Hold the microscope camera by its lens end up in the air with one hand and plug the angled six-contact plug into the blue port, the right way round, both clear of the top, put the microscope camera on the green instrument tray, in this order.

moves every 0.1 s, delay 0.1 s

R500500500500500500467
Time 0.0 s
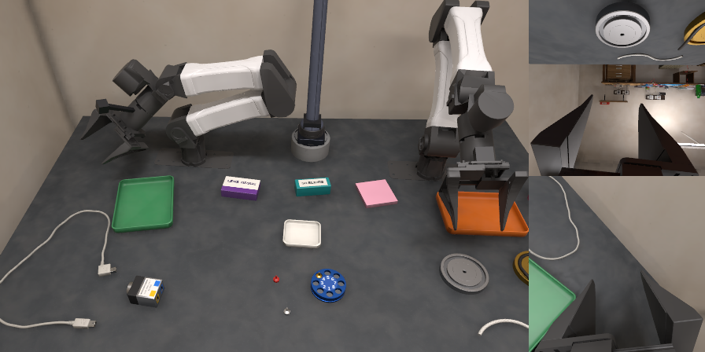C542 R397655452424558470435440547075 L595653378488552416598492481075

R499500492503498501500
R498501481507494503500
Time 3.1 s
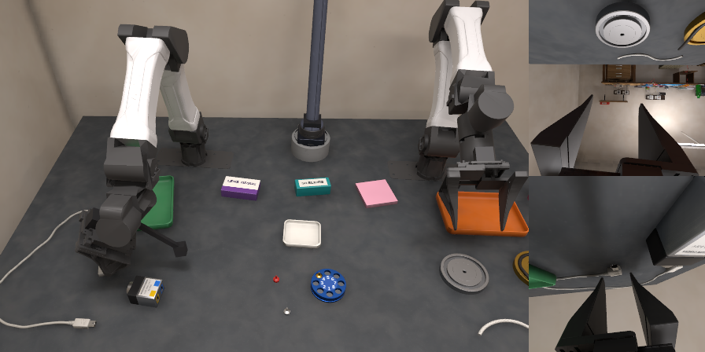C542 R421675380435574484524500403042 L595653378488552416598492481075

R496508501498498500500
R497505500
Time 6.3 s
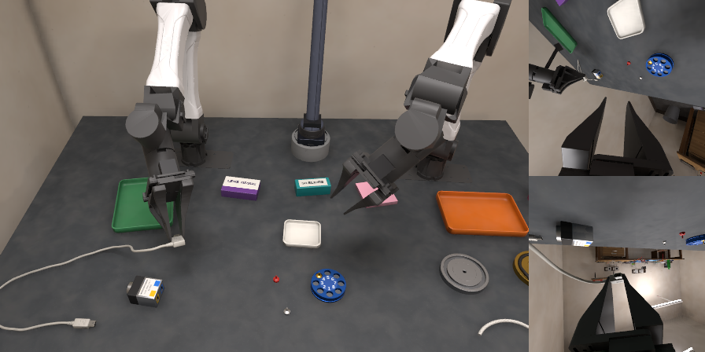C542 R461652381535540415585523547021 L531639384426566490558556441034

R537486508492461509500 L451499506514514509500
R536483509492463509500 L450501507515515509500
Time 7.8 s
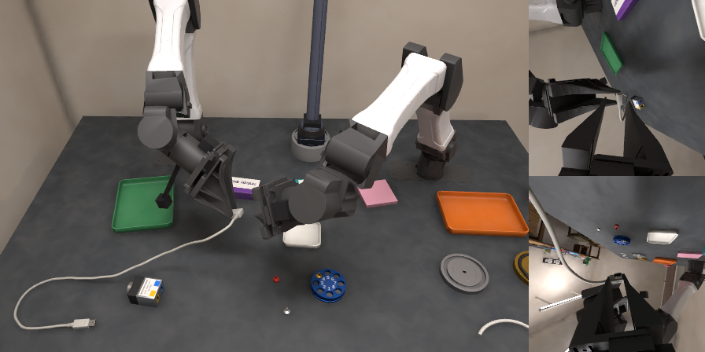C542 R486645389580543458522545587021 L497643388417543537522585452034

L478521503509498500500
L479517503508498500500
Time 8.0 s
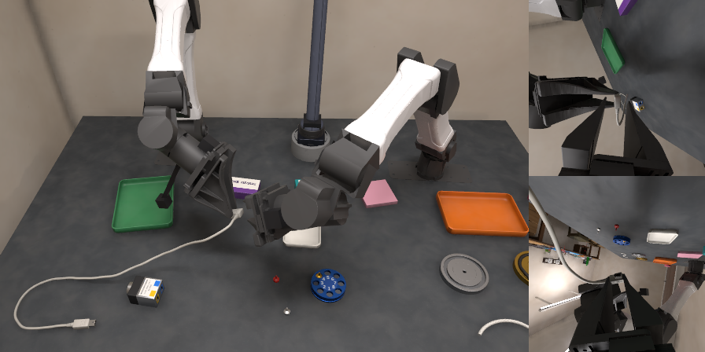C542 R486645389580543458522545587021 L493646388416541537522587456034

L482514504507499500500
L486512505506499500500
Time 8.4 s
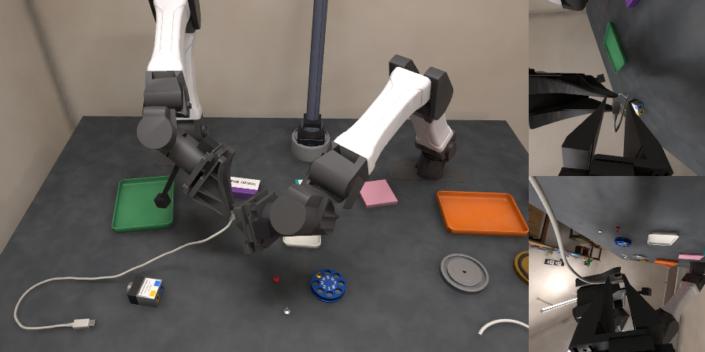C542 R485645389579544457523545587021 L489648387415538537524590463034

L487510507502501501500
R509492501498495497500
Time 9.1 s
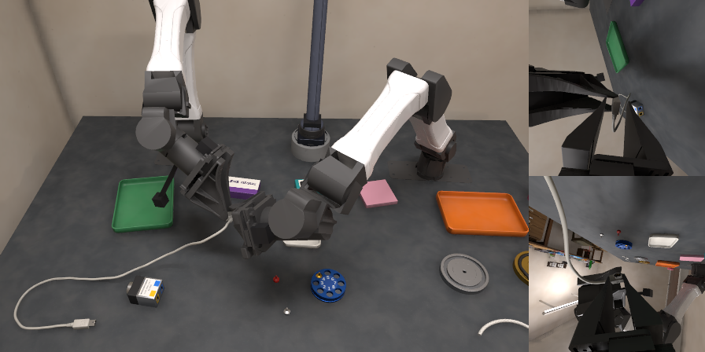C542 R484646389578545456523544587021 L488649388415536538523591466027

hold
hold
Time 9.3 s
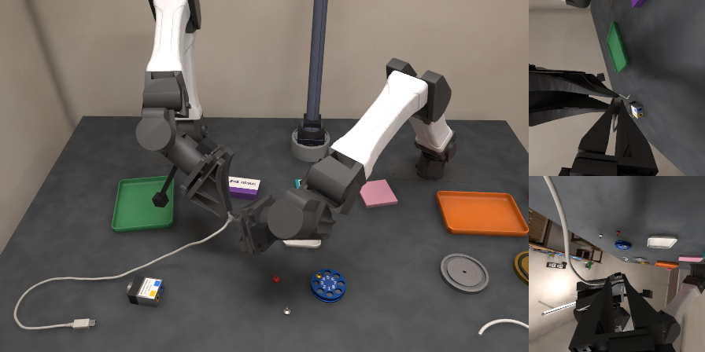C542 R484647389578546457523544587021 L488649388415536538524591468010

hold
R512489500497495496519
hold
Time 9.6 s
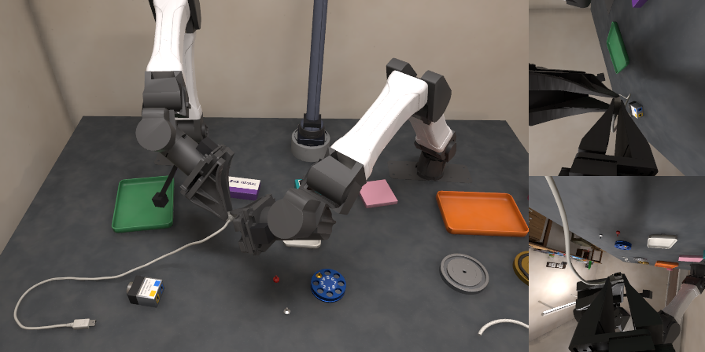C542 R484647389578546457523544587021 L488649388415536538524592468010

hold
hold
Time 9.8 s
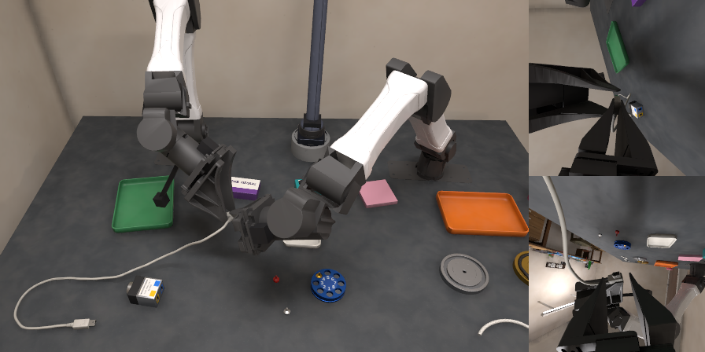C542 R485647389578546457523543587040 L487649388415536538524591467010

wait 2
R498484503498497499500 L493508506499502500500
R485480506500500501500 L494508507500501500500
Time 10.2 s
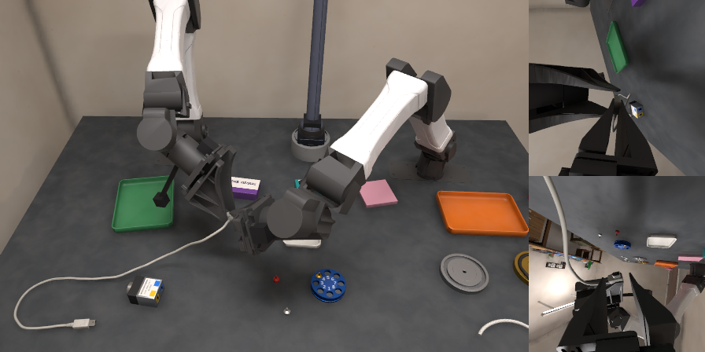C542 R485646389578546457523543587040 L487649388415536538524591467010

R469479503502502504500 L495505506
R458484496505502506500 L497500505497501500500
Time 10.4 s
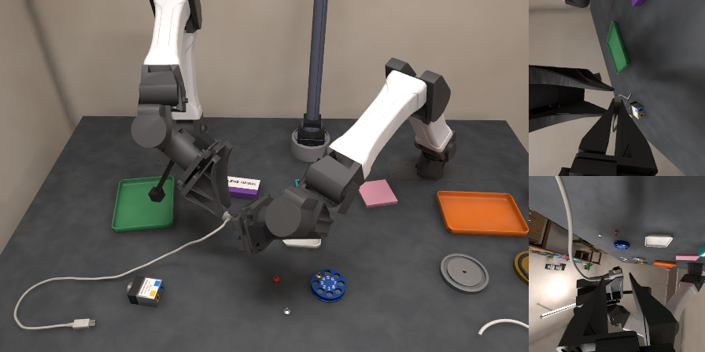C542 R480644391576549457523542588040 L487649388415536538524591467010

R452495485508501509500 L500494503489502503500
R451508477512501510528 L504489503480503507500
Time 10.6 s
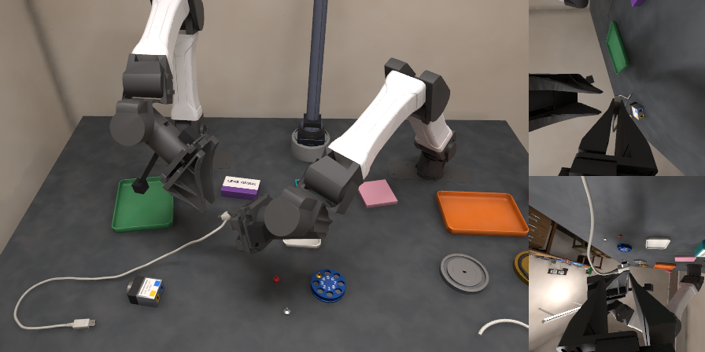C542 R472642389572554457522540589040 L486650389415536538523591465010

R450517472515500510500 L507484502470505511500
R449520468516499510500 L508482501463507513500
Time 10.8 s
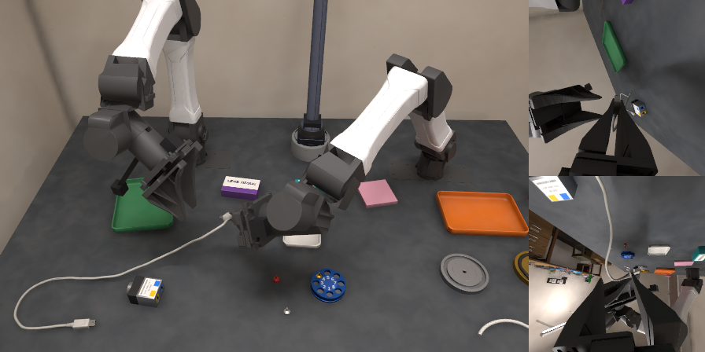C542 R463644385569562462520534592057 L488650389414538535519587454010

R450522465516497508500 L509483500460508514500
R452526466516496506500 L511487500460508514500
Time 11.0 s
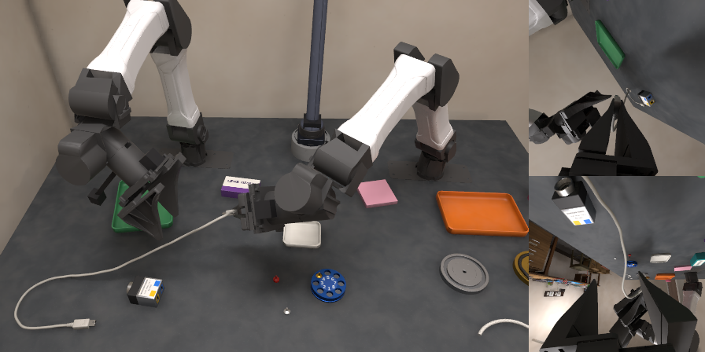C542 R454648378565569469517527595068 L489647389412538530510574434010

R461533473515496503500 L511491500462507513500
R472539481513496501500 L510493500466506512500
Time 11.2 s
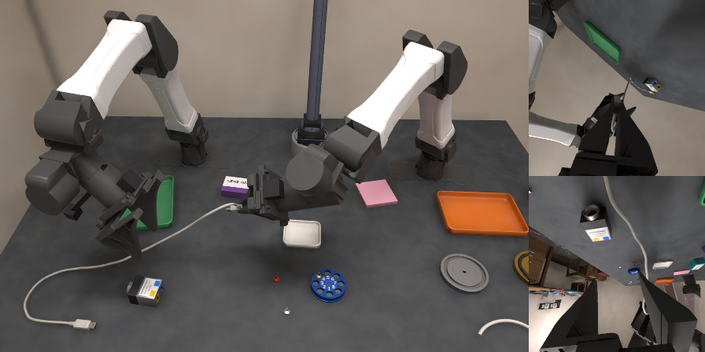C542 R445652372563574477514519597068 L491646388410537525500556417010

R486540488510497500500 L509493500471505510500
R496536493507497500500 L507492501477504508500
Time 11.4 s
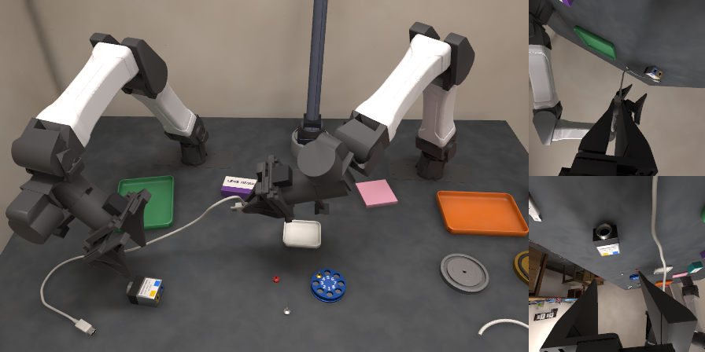C542 R441659368564575484511512599068 L493646388409535521494538408010

R499524498 L504492501484503505500
L502492501490502503500
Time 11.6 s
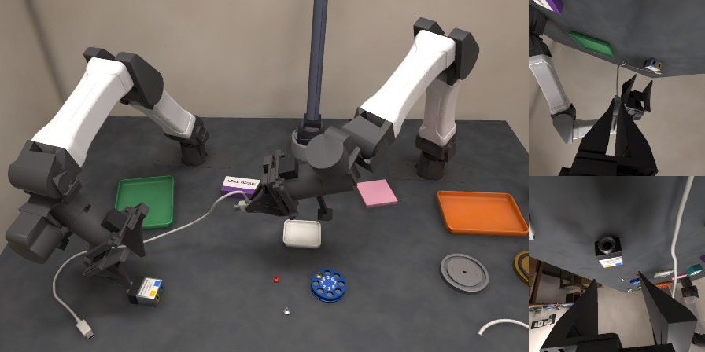C542 R441665368564576488510507599068 L495645388408534519490526404010

R499506498
hold
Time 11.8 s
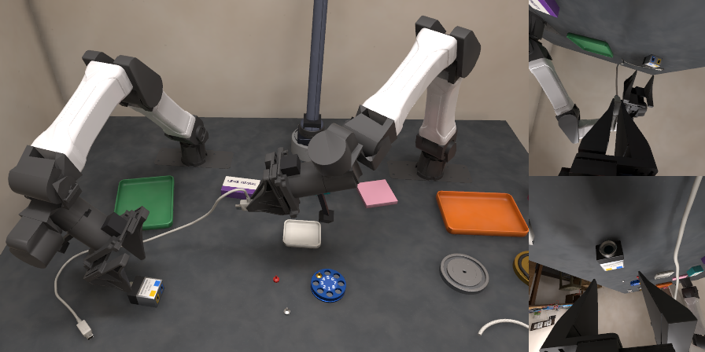C542 R441666367564576488510507599068 L495645387408534518489522403010

hold
R500505499 L500495502
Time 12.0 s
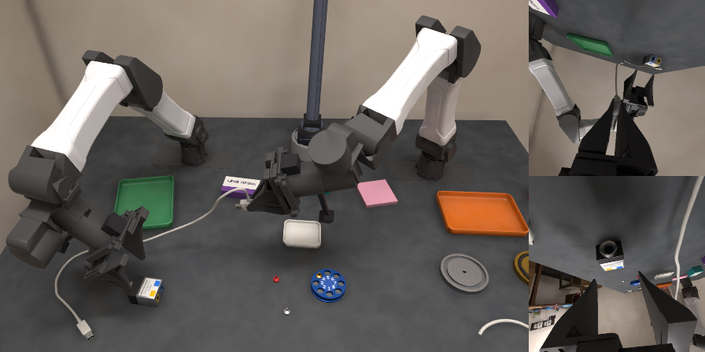C542 R441666367564576488510507599068 L495645387408534518489522403010

hold
hold
R499510498499501502500
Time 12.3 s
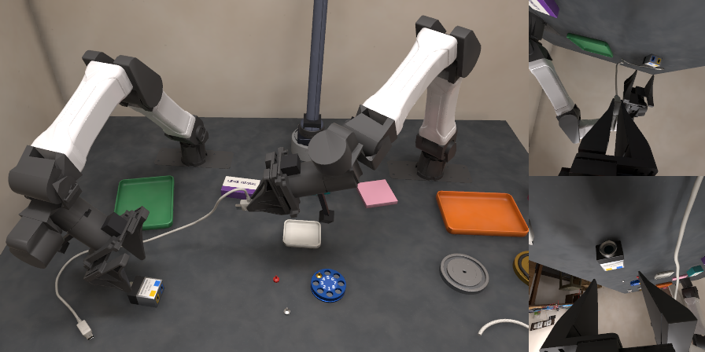C542 R441666367564576488510507599068 L495645387408534518489522403010

R499515497498502504500
R499521498499503505500
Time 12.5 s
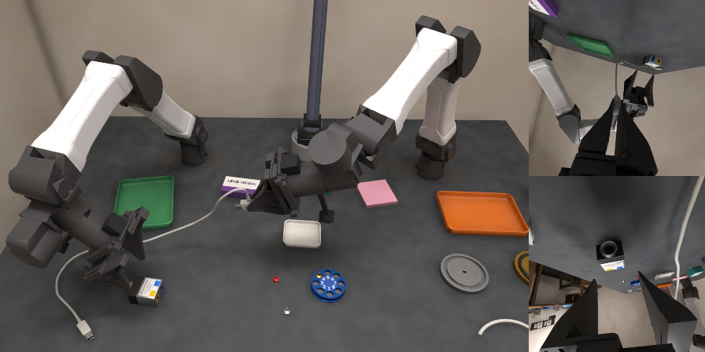C542 R441667367564576487510508599068 L495645387408534518489522403010

R498520498
R497516498499502503500
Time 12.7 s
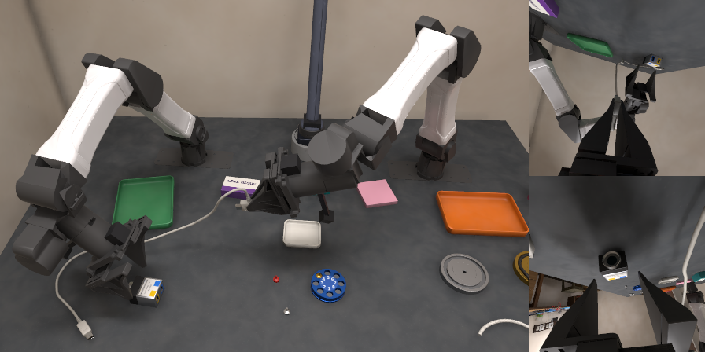C542 R440672367562577486512508599068 L495645387408534518489522403010

R497514498500501503500
R499512500501501502500
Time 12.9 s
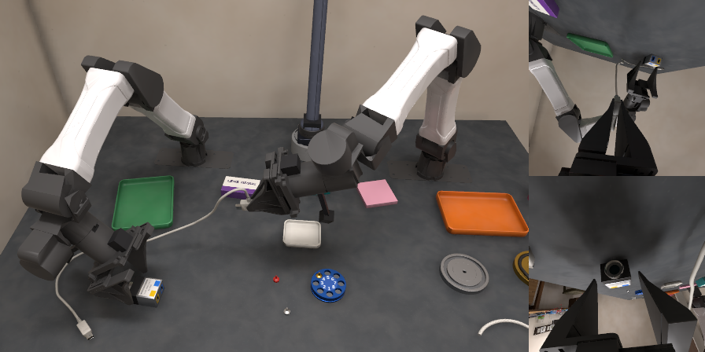C542 R440675366560578485513509599068 L495645387408534518489522403010

R499510502
hold
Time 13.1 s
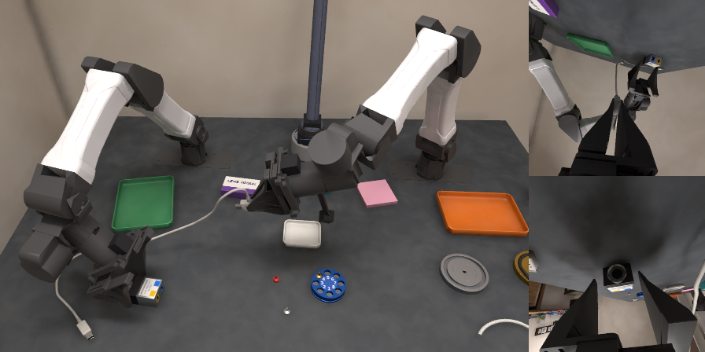C542 R439676365559579484513510599068 L495645387408534518489522403010

R501507503
hold
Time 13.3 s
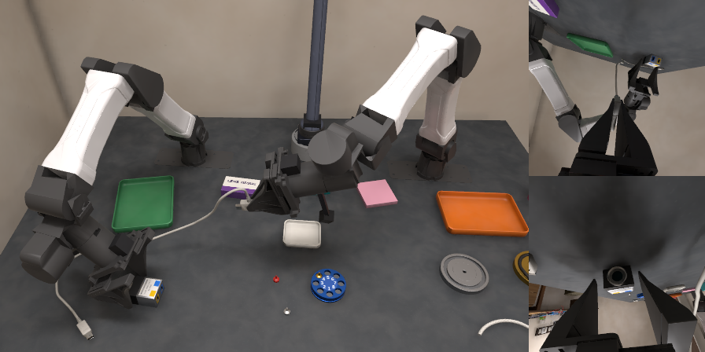C542 R439677366559579484514510599068 L495645387408534518489522403010

hold
R500505502502500501460
R500506502502500501460
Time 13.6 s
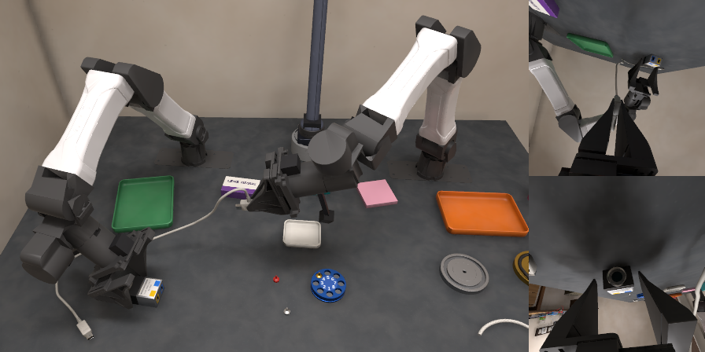C542 R439677366559579484514509599068 L495645387408534518489522403010

R500505502501501500460
R501505501501501500460
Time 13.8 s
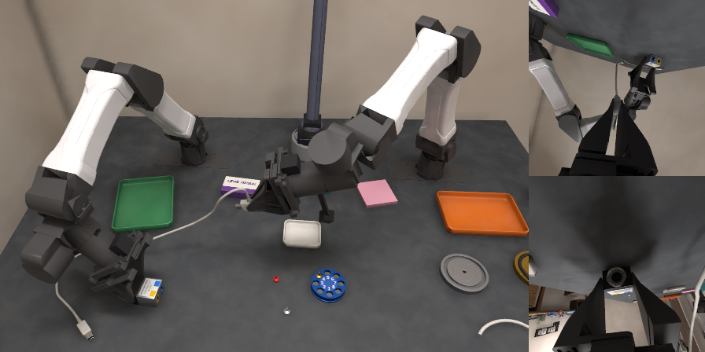C542 R439678366559579485514509599044 L495645387408534518489522403010

R502505501501500500490
R501505502501500500490
R501505502501500500490
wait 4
R499484502499501501500
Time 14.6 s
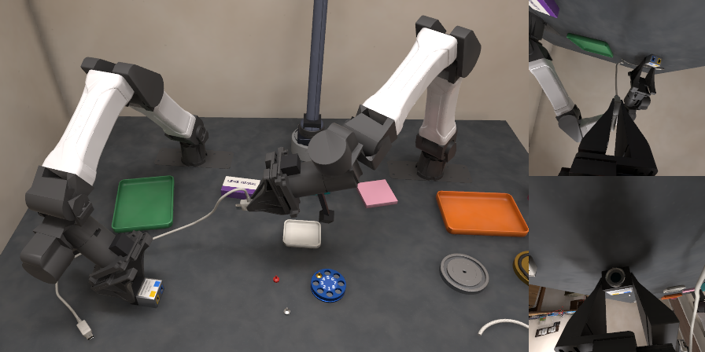C542 R439678366559579484514509599043 L495645387408534518489522403010

R498464505497501501500
R502448514
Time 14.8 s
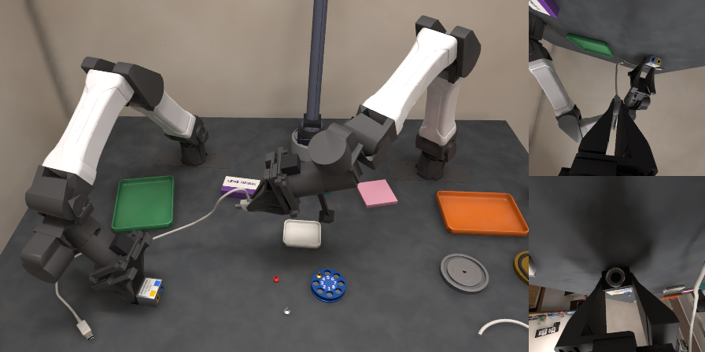C542 R439676367559579485514508599043 L495645387408534518489522403010

R506440523
R510445537496500501500
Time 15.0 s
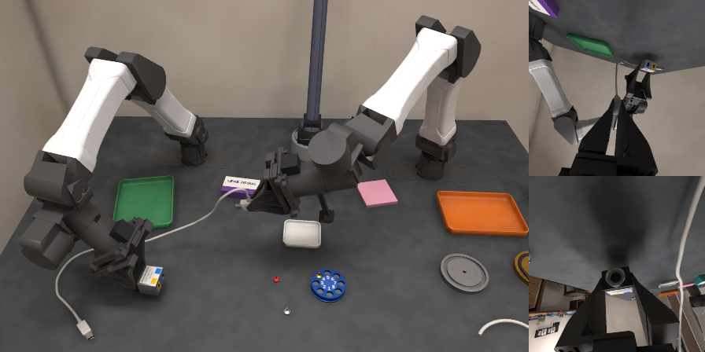C542 R440669370559579485514508599043 L495645387408534518489522403010

R516459551499501499500
R523473559503502494500
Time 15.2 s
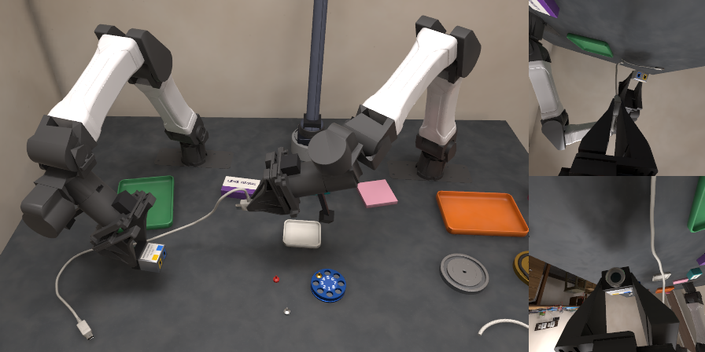C542 R442659377558580483514511598043 L495645387408534518489522403010

R529480560505504489500
R536481556506506485500
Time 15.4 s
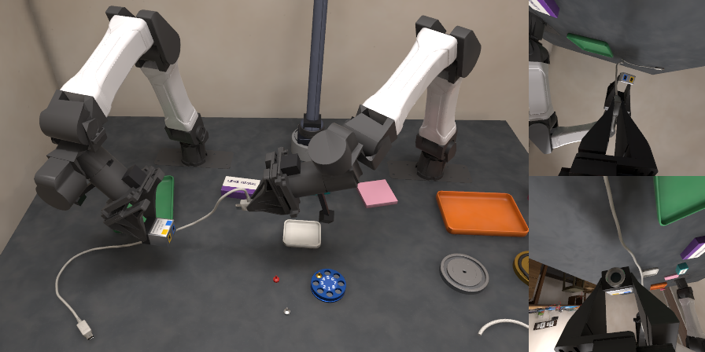C542 R446655388561578485516507598043 L495645387408534518489522403010

R543482548506507483500
R548486529506507483500
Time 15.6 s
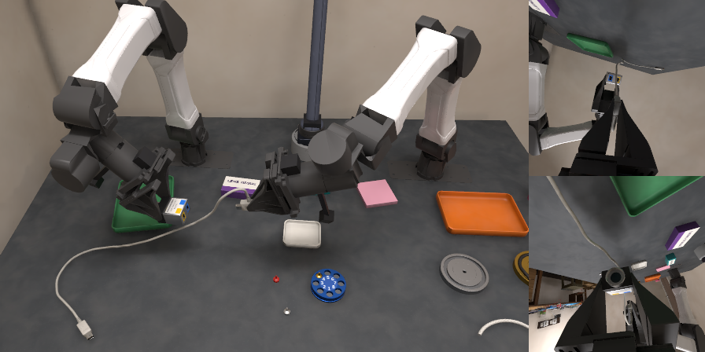C542 R453652398567573486520501598043 L495645387408534518489522403010

R551492510506506484500
R546496496505504487500
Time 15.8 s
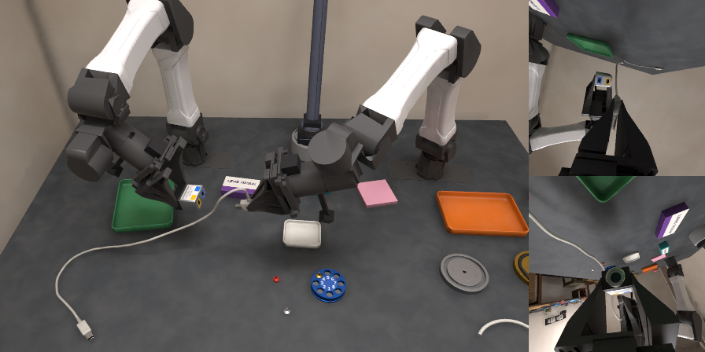C542 R461650403573567486524495597043 L495645388408534518489522403010

R536497491503503490500
R523497493
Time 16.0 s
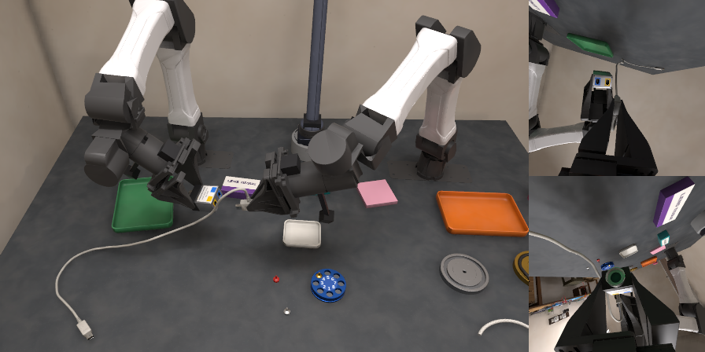C542 R469651401577562486526490596043 L495645388408534518489522403010

R514497497501500496500
hold
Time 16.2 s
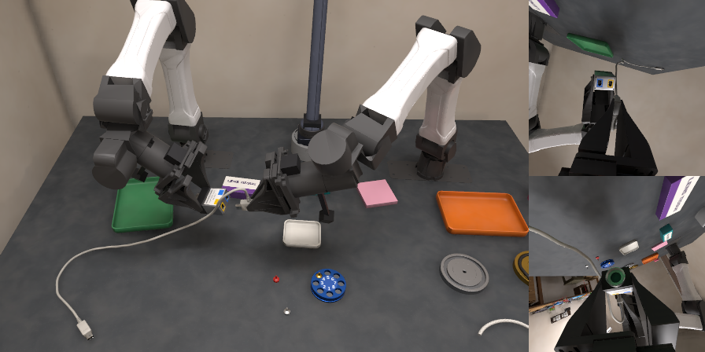C542 R472651400578561486526489596043 L495645388408534518489522403010

R506497500500500497500
hold
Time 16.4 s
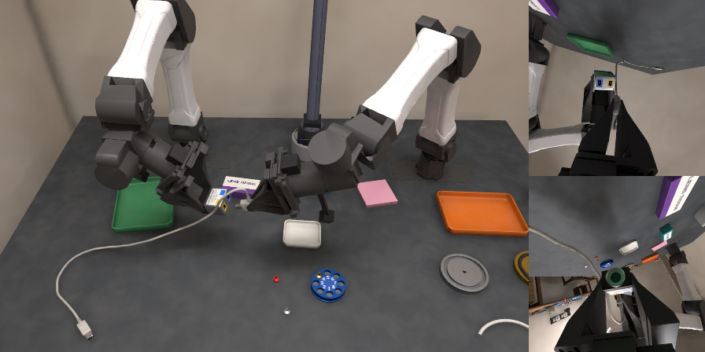C542 R472651400578561486526488596043 L495645388408534518489522403010

hold
L498500513501502502500
L495504523505504502500
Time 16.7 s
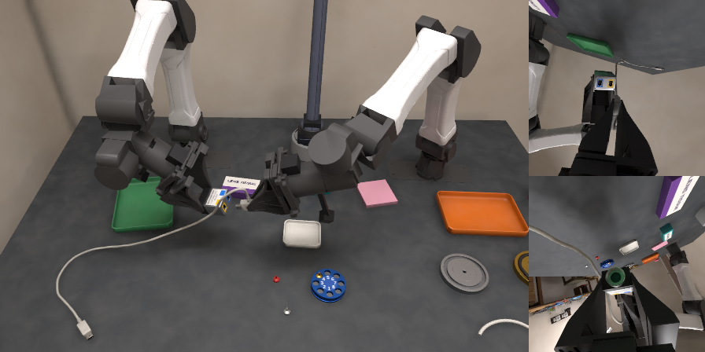C542 R472651400578561486526489596043 L495645388408534518489522403010

L492506525506505502500
L489502519505504503500
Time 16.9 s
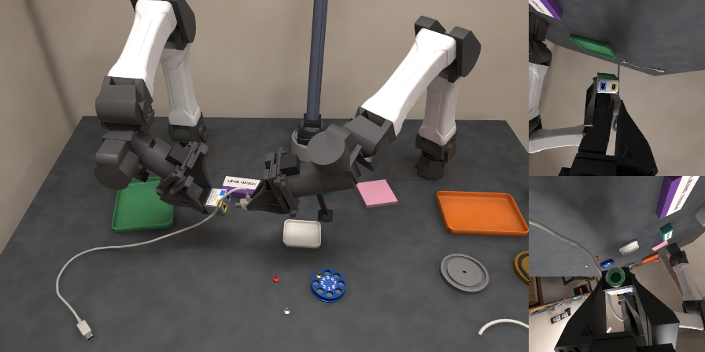C542 R472651400578561486526488596043 L495647391408533521488525404010

L488500512503503503500
L488501508503503502500
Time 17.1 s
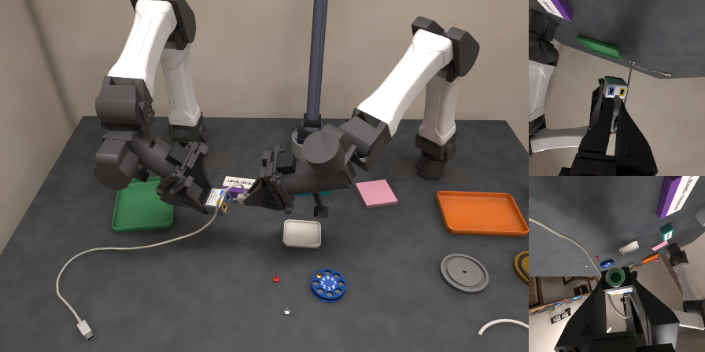C542 R472651400578561486526488596043 L493647394408531524485528405010

L490504506503503501500
L492504504
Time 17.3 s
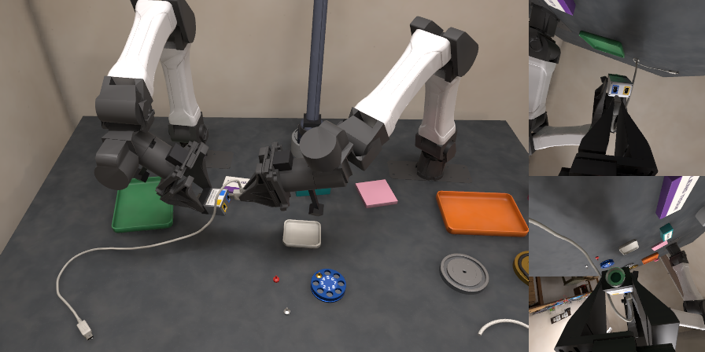C542 R472651400578561486526488596043 L491646396408529525484529406010

hold
hold
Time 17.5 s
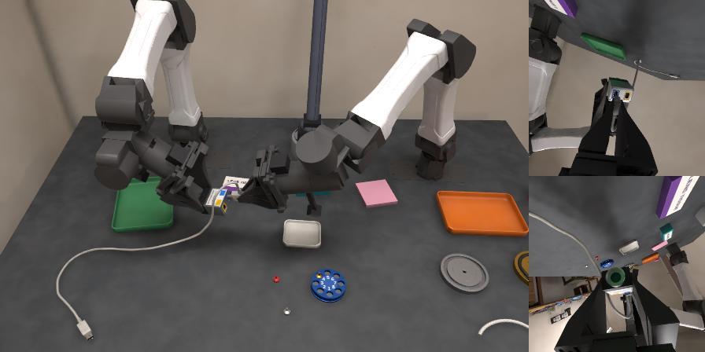C542 R472651400578561486526488596043 L490648396408530526483531406010

hold
R503495500499500498500 L497499499500505505500
R502493499498500498500 L497502498500507508500
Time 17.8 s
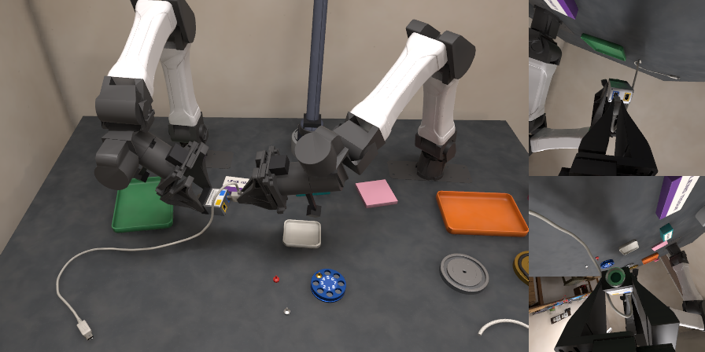C542 R472651400578561486526488596043 L490648396408530526483531406010

R505490497497500496500 L494502503500508507500
R510487495496499494500 L492501508499506504500
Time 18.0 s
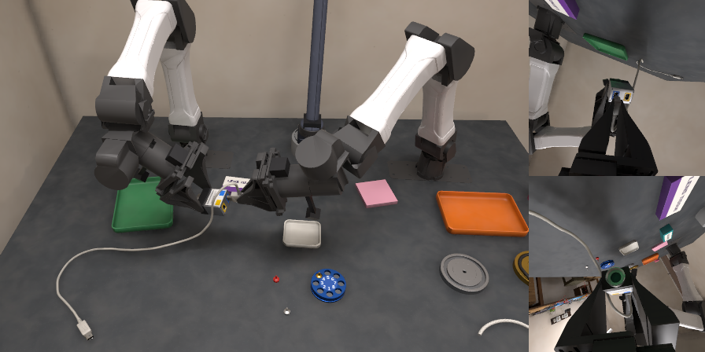C542 R471651400577562486527488596043 L490649396408526529479531407010

R511485493495499493500 L495501513500505502500
R512483490493499492500 L498501519501505501500
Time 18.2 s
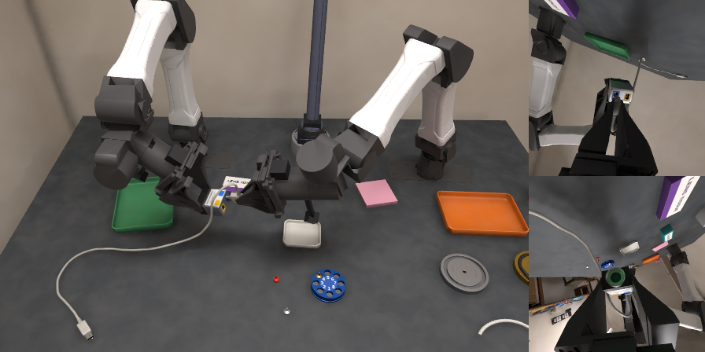C542 R471651400577562486527489596043 L490648396408525531477530408010

R512481488492499492500 L499504523503506500500
R512480486491499491500 L499507525504507499500
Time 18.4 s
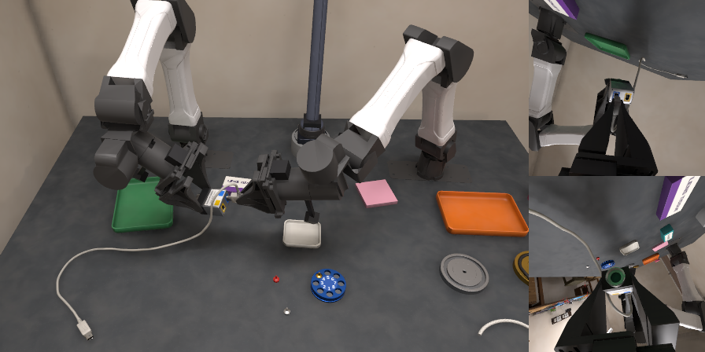C542 R472651399578561485527489596043 L490649397408525531477531408010

R512479485491499492500 L495508522504511496500
R514478486491499491500 L492509520504516494500
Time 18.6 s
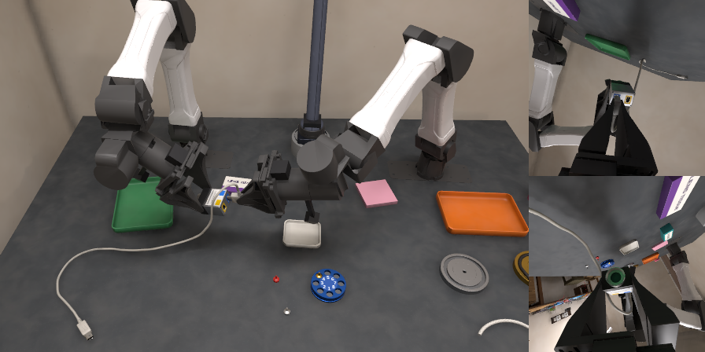C542 R472650399578561485526489596043 L490649397409525532476530408010

R516478488492498490500 L488507517503519493500
R518477491493498488500 L484506516501519494500
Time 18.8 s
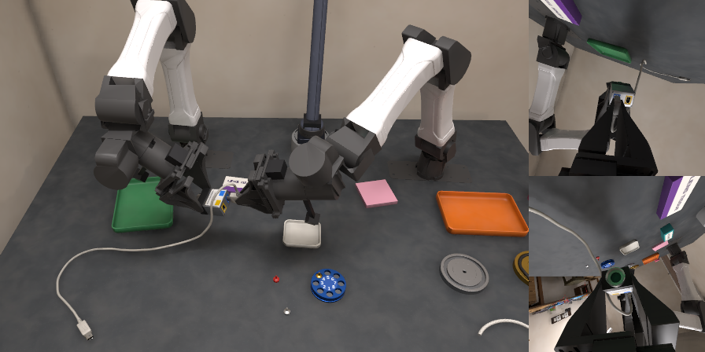C542 R472651399578561485527489596043 L490649397412529537472530409010

R521476492493498486500 L484505515500514498500
R523475493 L484506515500510501500
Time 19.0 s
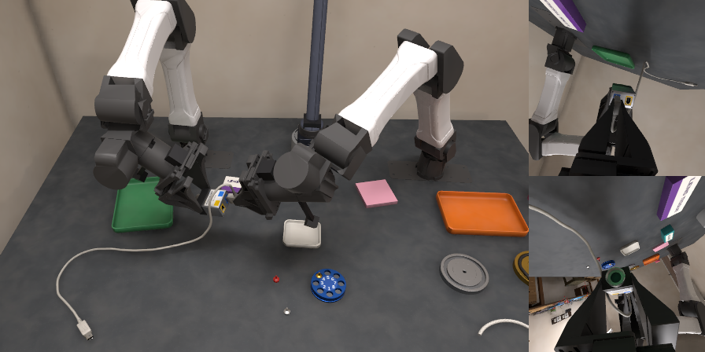C542 R471651399577562485527489596043 L489648396417533544466531411010

R524476493493497485500
hold
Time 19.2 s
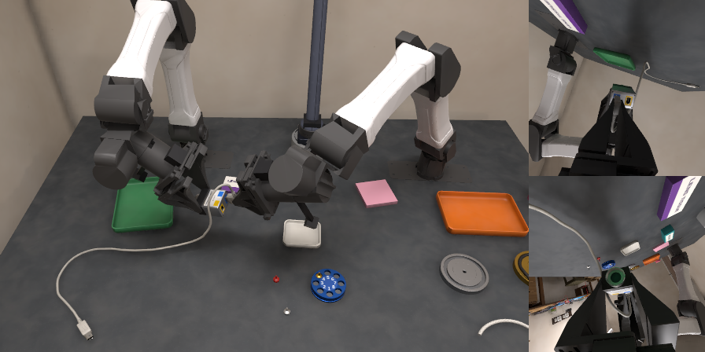C542 R471651399577562485527489596043 L489648396417533545465532412010

hold
R534466490491496479500 L481501522501505503500
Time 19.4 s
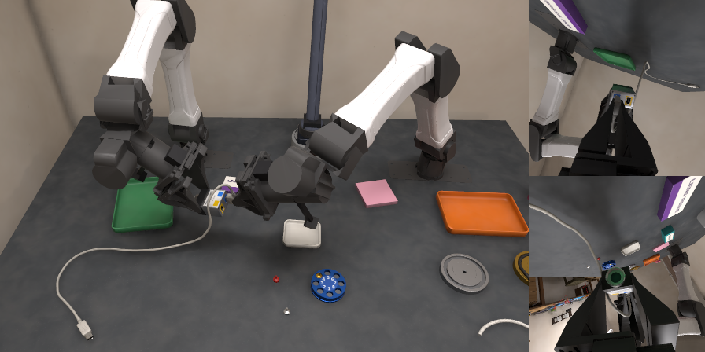C542 R471651399577562485527489596043 L489648396417533545465532412010

R544456488489494473500 L476496529502504504500
R552447487486492467500 L470502535501507504500
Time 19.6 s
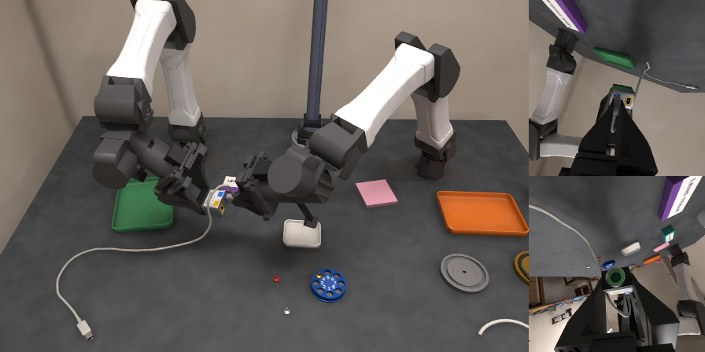C542 R471651399577562485527490596043 L488648396417533545467534412010

R558438487484491462500 L465508540498511505500
R559437487484490462500 L464509540
